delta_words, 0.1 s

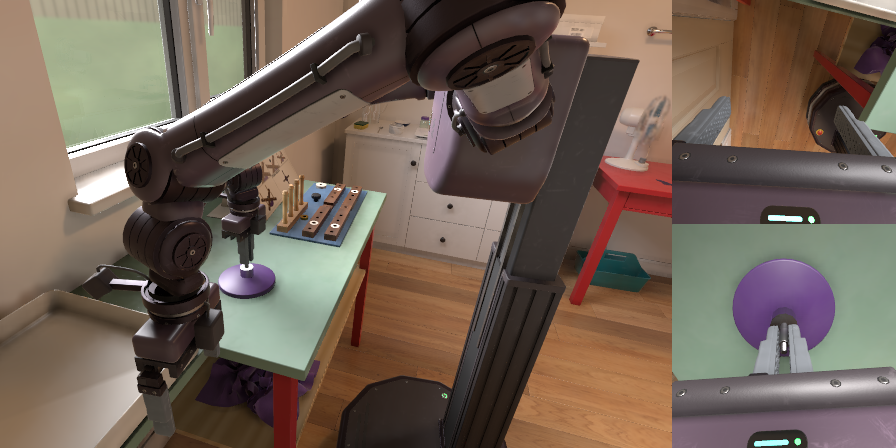R -178 496 780, 0 100 0, 36 0 93, 9. L -157 413 348, 0 100 0, 16 0 99, 110. Base. Camera 568, 3 45 89, 100 -7 0

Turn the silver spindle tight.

R left 1 up 1 cw 2 close 9 L right 0 tipaway 0 B500500500
